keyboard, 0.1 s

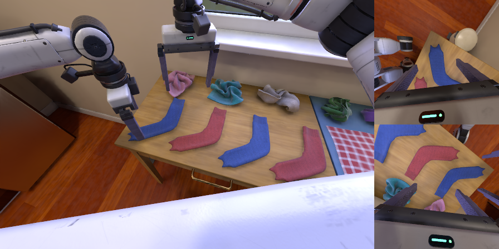R 3 285 366, 0 100 0, -99 0 -14, 128. L -177 367 273, 0 100 0, -36 0 93, 128. Base. Head -8 55. Camera 1275, 0 82 57, 100 0 0

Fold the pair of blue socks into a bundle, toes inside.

R> a6 f6 w5 e2 x5 L> f1
